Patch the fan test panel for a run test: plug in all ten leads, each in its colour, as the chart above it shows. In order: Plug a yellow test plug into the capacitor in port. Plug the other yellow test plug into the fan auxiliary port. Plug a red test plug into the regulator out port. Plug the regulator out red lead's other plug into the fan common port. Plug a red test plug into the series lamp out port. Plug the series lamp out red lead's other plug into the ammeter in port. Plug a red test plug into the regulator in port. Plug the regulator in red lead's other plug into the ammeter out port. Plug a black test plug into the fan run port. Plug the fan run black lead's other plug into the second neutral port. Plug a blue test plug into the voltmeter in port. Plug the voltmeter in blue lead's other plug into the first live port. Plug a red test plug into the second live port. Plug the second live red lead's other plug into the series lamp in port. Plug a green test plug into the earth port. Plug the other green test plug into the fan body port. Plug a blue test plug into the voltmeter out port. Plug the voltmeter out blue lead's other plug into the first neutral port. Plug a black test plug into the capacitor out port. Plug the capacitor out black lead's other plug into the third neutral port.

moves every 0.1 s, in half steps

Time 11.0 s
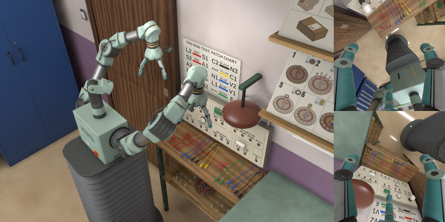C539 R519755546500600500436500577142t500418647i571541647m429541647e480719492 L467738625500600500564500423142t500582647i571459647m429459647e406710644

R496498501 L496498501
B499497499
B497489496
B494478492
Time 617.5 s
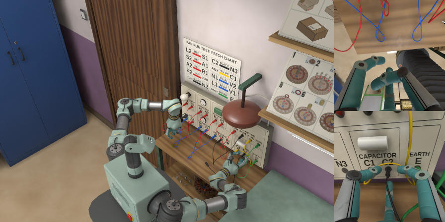C539 R584867582570500571560555441041t500471646i525514647m476514647e559830482 L489854618496600501589504455029t500472602i517490646m483490647e418794619

R419488421 L652528392485564476500
R398484402 L653530394484564477500
R384478391504496502500t500500501e511540426 L650532396482562478500
R380472389508492506500e510538424 L645538403482562481500
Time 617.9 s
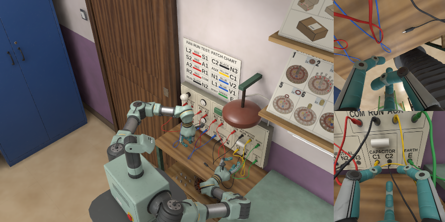C539 R570866568569501572560555442041t500471647i525514647m476514647e562834473 L512859602506600493570491429029t500472603i517490646m483490647e436798617

R391460403518478516500t500501500e519514422 L629558421480562483500
R408450423526464528500e530484420 L607578445479560484500
R428440445534450542500e543448420 L575590471481552487500
R442432465539438553500 L548588492485542489500
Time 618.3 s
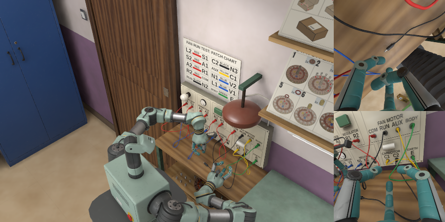C539 R556859557556500583559570460040t500472647i525514647m476514647e565834461 L528870594509598480545478413029t500472602i517490646m483490647e452806612

R450430477540430561500 L523564502491528492500
R453428484538426565500 L508538504
R453428487534426566500
R454428489529428567500e522432432
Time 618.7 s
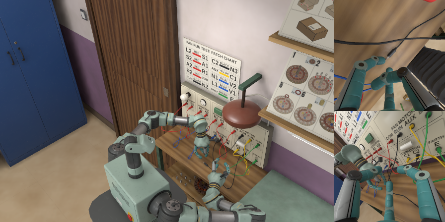C539 R548848555524495597540591495040t500472647i525514647m476514647e572822449 L530876594510597476536474410029t500472603i517490646m483490647e454811611

R454430489524432566500 L499500498
R458434490520438564500
R465446492513450554500
R474460493509464542500
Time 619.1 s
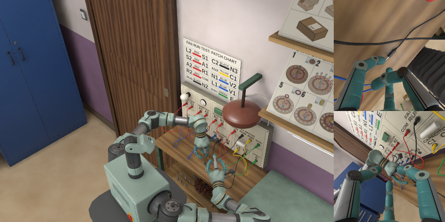C539 R542839554496488599508599512040t500472647i525514647m476514647e574816440 L530877594510597476536474410029t500472602i517490646m483490647e454812610

R483474496503478526500
R489486496502488514500
hold
hold
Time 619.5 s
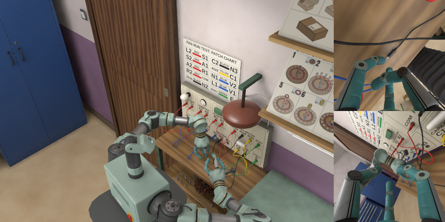C539 R540837553490487599499599513040t500472647i525514647m476514647e574815438 L530877594510597476536474410029t500472603i517490646m483490647e454812610

hold
hold
hold
hold
R498498501 L497498500
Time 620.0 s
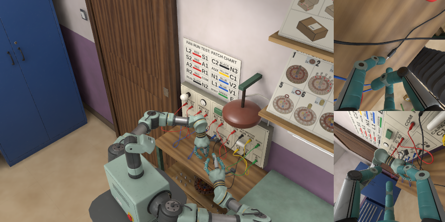C539 R540837553490486599499599514040t500472647i525514647m476514647e574815438 L530877594510597476536474410029t500472603i517490646m483490647e454812611

R497498503
L496498501
hold
L497498500
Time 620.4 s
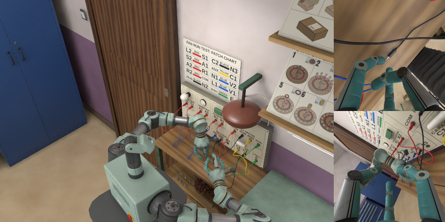C539 R540837554490486599499599514040t500472647i525514647m476514647e574815439 L530877595510597476536474410029t500472602i517490646m483490647e454812611

hold
hold
hold
L501504494500494500500
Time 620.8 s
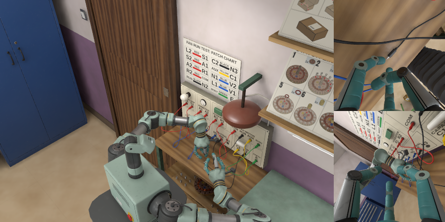C539 R540837554490486599499599514040t500472647i525514647m476514647e574815439 L530877595510597476536474410029t500472603i517490646m483490647e454812611

L503512487500484500500
L506526479499470498500
L508536472499460498500
L508542472499460498500
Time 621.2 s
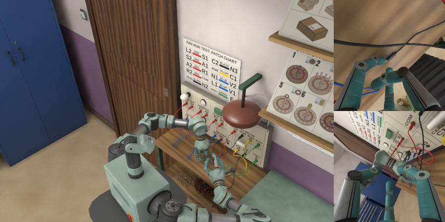C539 R540837554490486599499599514040t500472647i525514647m476514647e574815439 L531881592513597478548474417029t500472602i517490646m483490647e454814610

L506542476500468500500
L506534485500480500500
L504524492
L502514496
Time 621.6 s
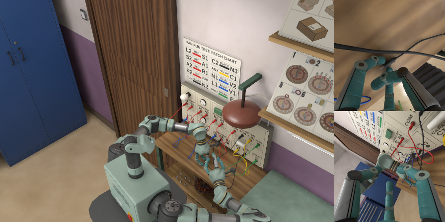C539 R540837554490486599499599514040t500472647i525514647m476514647e574815439 L533886590516597479558474422029t500472603i517490646m483491646e454819609

hold
hold
Li500500501m500499501
L497504497500500500500
Li501500502
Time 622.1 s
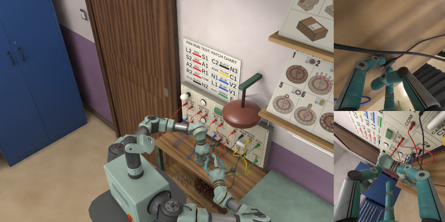C539 R540837554490486599499599514040t500472647i525514647m476514647e574815439 L533886590516597479558474423028t500472603i516491647m483491646e454819609

Lm501498502
Li492505501m509503501
Li483510491m517509491
Li485508491m515508491
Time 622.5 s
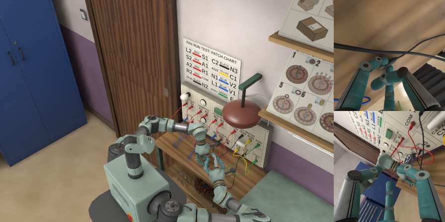C539 R540837554490486599499599514040t500472647i525514647m476514647e574815439 L533887590516597479558474423018t500472602i511497646m489496646e454819609

Li490503493m509503493
Li491499496m509499496
hold
Lt500500498m509500496
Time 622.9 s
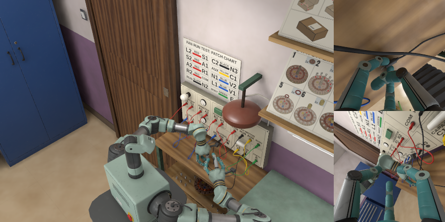C539 R540837554490486599499599514040t500472647i525514647m476514647e574815439 L533887590516597479558474423018t500472603i511497645m489496644e454820609

hold
hold
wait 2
L499490498e505506496
L499482498
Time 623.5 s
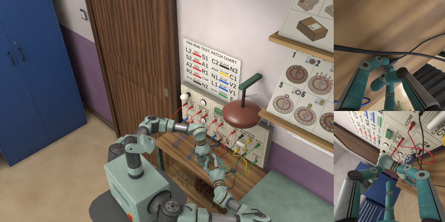C539 R540837554490486599499599514040t500472647i525514647m476514647e574815439 L533887590516597479558474423019t500472601i511497645m489496644e454820609

L493462495503504497500
L487444490506512495500
R497496500 L472426479514524489500
R495496504 L460414471520538481500
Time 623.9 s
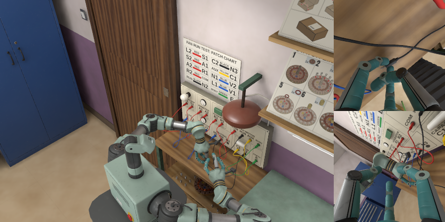C539 R540837554490486599499599514040t500472647i525514647m476514647e574815439 L531879588517597482552475418019t500472601i511497645m489496644e452817610

R490494516 L459402464525550474500
R483494530 L465386464527558470500
R476494549e500500560 L484368472527558470500
R470496564 L500354484524554472500
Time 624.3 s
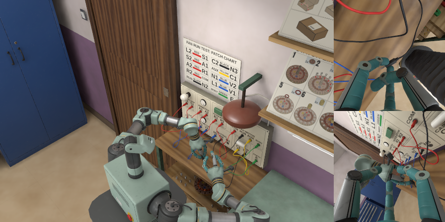C539 R538836558490486599499599514040t500472647i525514647m476514647e574816442 L527862584528595489524482404019t500472601i511497645m489496644e445808614

R472500575 L514352498520546473500
R474508579 L520360509513538479500
R479518578 L520386512510528484500
R482526569 L516416510507518489500
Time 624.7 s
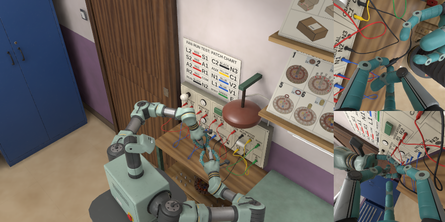C539 R534838570490486599499599514040t500472647i525514647m476514647e572818455 L530843585536593490503488401019t500472601i511497645m489496644e443797616

R488526557 L509450505
R492520540
R496512524 L502488499502502499500
hold
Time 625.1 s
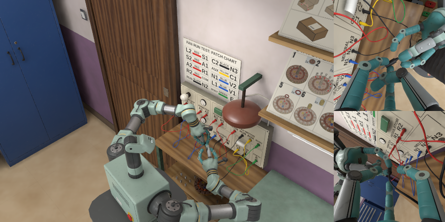C539 R533842577490486599499599514040t500472647i525514647m476514647e570821462 L531839586538592490500490401019t500472601i511497645m489496644e443794616

hold
hold
hold
hold
hold
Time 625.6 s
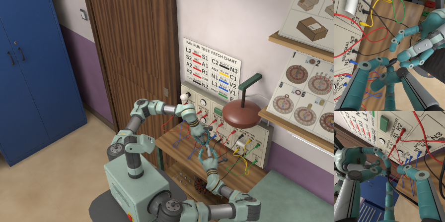C539 R533842577490486599499599513040t500472647i525514647m476514647e570822462 L531838586538592490500490401019t500472601i511497645m489496644e444794615

hold
R497496503t500505500i495497500m504497500
R495496507500502497500
R493494514502506493500t500505500i495497500m505497500e495496525
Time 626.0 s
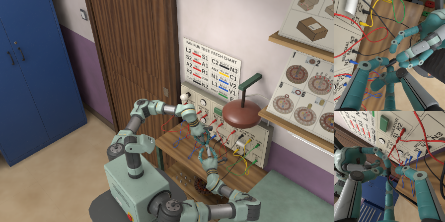C539 R533842578490486599499599513032t500477647i521512647m479512647e570822463 L531838586538592490500490401019t500472601i511497645m489496644e444794616

R491494518502508490500t500505500i495497500m505498500
R491494518t500505500i495497500m505498500
R494494515502506493500t500505500i495497500m505497500
R495496509t500505500i495497500m505497500
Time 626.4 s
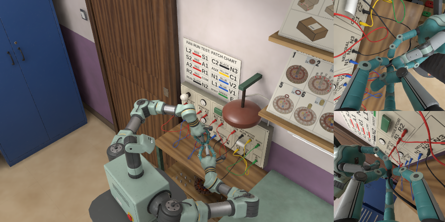C539 R532841581493486599504599515019t500483647i515509647m484509647e569821467 L531839586538592490500490401019t500472601i511497645m489496644e444794616

Rt500505500i495497500m505497500
Rt500505500i494497500m505497500
Rt500505500i494497499m505497500
Rt500500499i499499499m505497500
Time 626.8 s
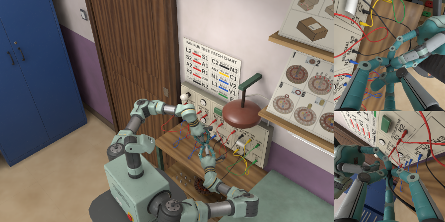C539 R532841581494485599505599515009t500487647i511507648m489506648e568821468 L531838586538592490500490401019t500472601i511497645m488496644e444794616

Rt500501499i497498498m502499499
Rt500510495i486492492m512493492
Rt500518491i478487485m519489486
Rt500518491i477487485m520488486
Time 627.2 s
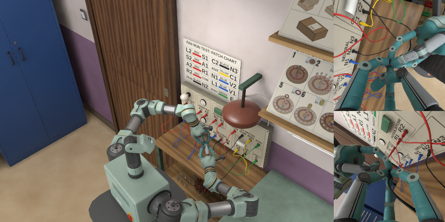C539 R532841581494485599505599515006t500488646i510506647m491505646e568821468 L531838586538592490500490401019t500472601i511497645m488496644e444794615

hold
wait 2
Ri478486485
R499498496
hold
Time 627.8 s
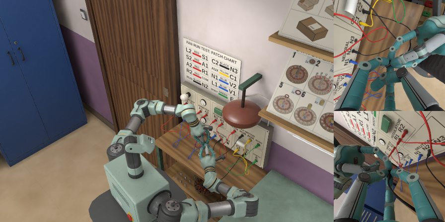C539 R532841581494485599505599515006t500489646i510506647m491505646e568821468 L531839586538592490500490401019t500472601i511497645m488496644e444794616

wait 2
Li508495499m492495499
R499496496
Rt500518490i477486483m520488485 Li508495499m492495499
Rt500517491i479486485m519488487 Lt500500501i506496501m495497501
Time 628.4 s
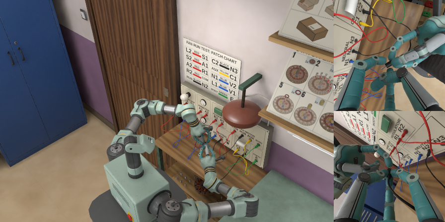C539 R532841581494486599504599515006t500489646i510506647m491505646e568821467 L531838586538592490500490401029t500472601i517493644m482492643e444794616

Li501498502m500499502
Lt500500502i498499503m503500503
Lt500500501
hold
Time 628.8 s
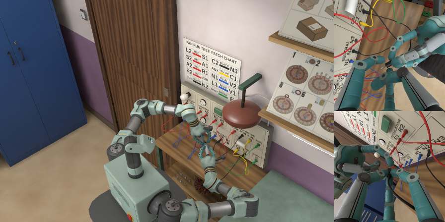C539 R532841581494486599505599515006t500488646i510506647m491505646e568821467 L531838586538592490500490401030t500471602i518490646m482490646e444794615

hold
Li499500500
hold
hold
L498486507
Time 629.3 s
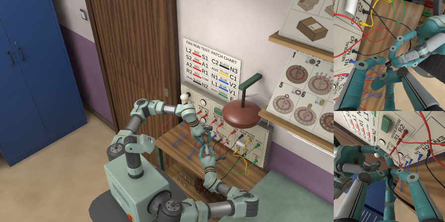C539 R532841581494485599505599515006t500488646i510506647m491505646e568821467 L531838586538592490500490401029t500472602i517491647m483491646e444794616

R499498498 L494476515500498500500
R499502498498506494500 L487462529501490502500
R499510498493514488500 L477456535502478506500
R500520500485528473500 L463462536506462511500
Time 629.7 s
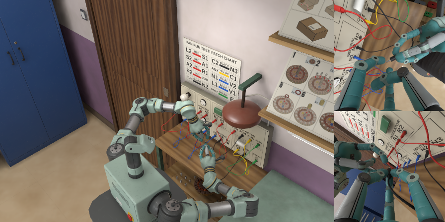C539 R532842581497487599508599513006t500488646i510506647m491505646e568821468 L529834590537593493505490401029t500471602i517491647m483491646e442791616

R500530500478540461500 L450474531507446515500
R501542502471552449500 L440486524510434518500
R504550502466558443500e465522571 L434494521509426521500
R503556503462564438500t500518489i478485483m520487485e451542579 L431496521511424522500
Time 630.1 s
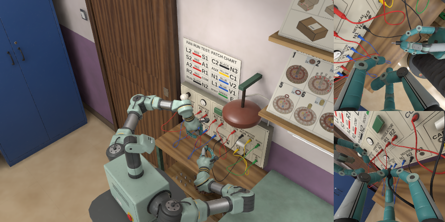C539 R533848582520498598533594495006t500489646i510506647m491505646e566822474 L520832594528596508537496407029t500472602i517491647m483491646e439786616

R503558503460564437500t500520488i475483481m523486483e438558582 L431498521506422523500
R503558503460566437500t500522486i473482478m525485480e424578581 L431498521505422525500
R504558505462566438500t500523486i472481477m526484479 L431498521502422524500
R509556508464564441500 L431500521500422526500
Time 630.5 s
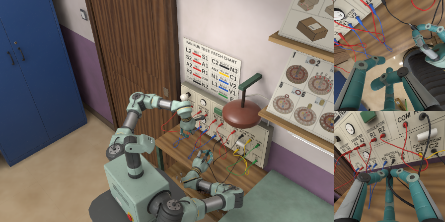C539 R535858582552504586554576463005t500489646i509506647m491505646e556832486 L510832598511598517571505429029t500471602i517491647m483491646e439781615

R514552514468558446500 L431500521499422524500
R530544527474546456500 L431500521496422524500
R544534541482532468500 L431500521494422524500
R562524555t501520488i475483480m523485482 L433498522489422522500
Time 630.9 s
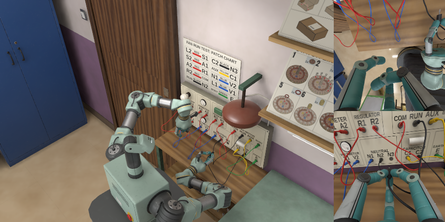C539 R540865587571501571558557441005t500489646i509506647m491505646e544842495 L499833602492598516592513462029t500471602i517491647m483491646e438779615

R574518564495510491500t501516491i480485485m518488487 L433500522487424521500
R579512570 L434500524487426519500
R576510567t500519489i475486482m522487483e483458545 L437500521487430519500
R562506555t500521488i473484479m525486481 L446500516490442516500
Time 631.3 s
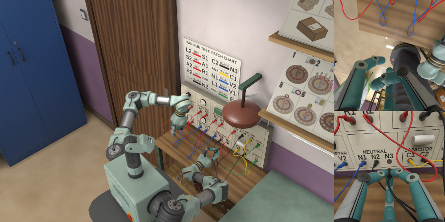C539 R551867597573500568558554439006t500489646i509506647m491505646e540837501 L489833605479598503598521497029t500472602i517491647m483491646e433780616

R547504541t500523486i471483476m527484478 L459498510492456512500
R529500523 L475498505496472508500
Rt500517490i477486483m521488485 L487498500498486504500
Rt500516491i479487485m520488486
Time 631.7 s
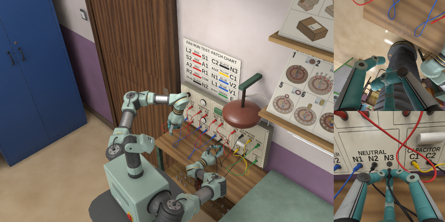C539 R556868601573500569558554439006t500489646i509506647m491505646e539834504 L485833606475597497596526512029t500471602i517491647m483491646e430781617

hold
hold
hold
hold
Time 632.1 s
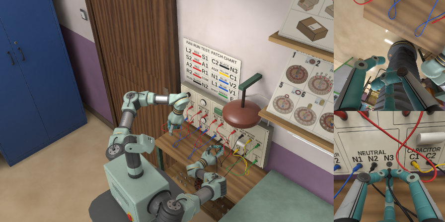C539 R556868602573500569558554439006t500489646i509506647m491505646e539834505 L485833606474597497596526512029t500471602i517491647m483491646e430781617

hold
hold
L501496494
hold
R500498497
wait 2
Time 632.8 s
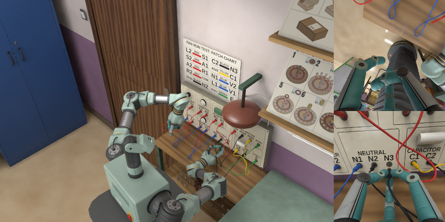C539 R556868602573500569558554439006t500489646i509506647m491505646e539834505 L485833606474597497596526512029t500472602i517491647m483491646e430781617

hold
R504496502
R509496508
R517494514
R521494519
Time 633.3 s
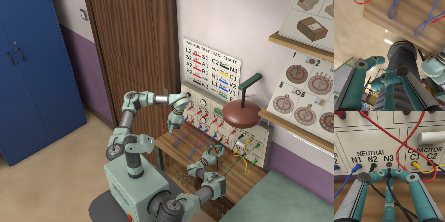C539 R557868603573500569558554439006t500489646i509506647m491505646e538834505 L485833606474597497596526512029t500471602i517491647m483491646e430781617

R524494519
R521496519
R522496518
R521496516
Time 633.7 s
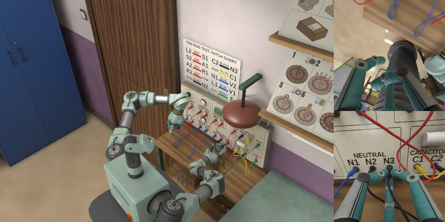C539 R561868606573500569558554439006t500489646i509506647m491505646e537833507 L485833606474597497596526512029t500471602i517491647m483491646e430781617

R520496515
R521496516t500519489i476485482m522487483
R519496513t500521488i473484480m525485481
Rt500523486i471482477m527484478
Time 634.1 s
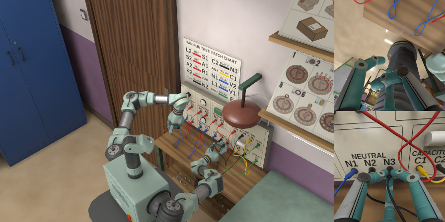C539 R562868608573500569558554439005t500489646i509506647m491505646e535832509 L485833606475597497596526512029t500471602i517491647m483491646e430781617

hold
R515496508
hold
hold
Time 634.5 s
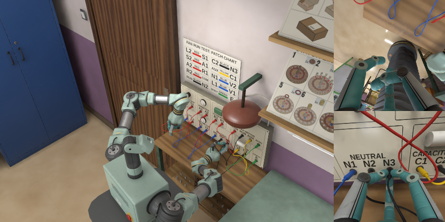C539 R563868608573500569558554439005t500489646i509506647m491505646e535832509 L485833606474597497596526512029t500471602i517491647m483491646e431781617

hold
hold
hold
R506496501
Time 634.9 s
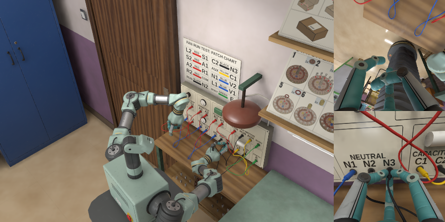C539 R563868608573500569558554439005t500489646i509506647m491505646e535832509 L485833606475597497596526512029t500472602i517491647m483491646e431781617

R502496496
R498496494
R496496493
hold
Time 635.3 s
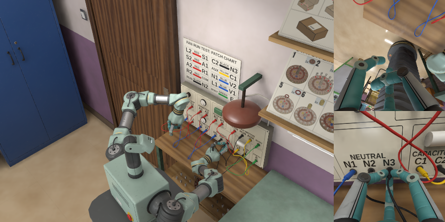C539 R563868608573500569558554439005t500489646i509506647m491505646e535832509 L485833606474597497596526512029t500471602i517491647m483491646e431781617

hold
Rt500520488i474484480m524486482
Rt500516491i479487485m520488486
hold
Rt500518489i476485482m522487483
Rt500519489i475485481m523486483
Rt500509494i486491489m513492490
